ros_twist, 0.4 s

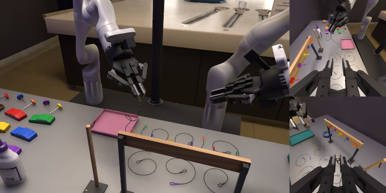R 486 122 284, 51 67 -54, 79 -61 0, 10. L 457 345 297, 0 -88 -48, -100 1 0, 24. Camera 1007 348 603, -80 -31 -52, -36 93 0

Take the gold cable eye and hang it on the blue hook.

right_twist: {linear: {x: 0.013, y: 0.023, z: -0.004}, angular: {x: -0.08, y: 0.08, z: -0.17}}
right_gripper: {position: 0.008}
left_twist: {linear: {x: 0.000, y: 0.000, z: 0.000}, angular: {x: 0.00, y: 0.00, z: 0.00}}
left_gripper: {position: 0.024}
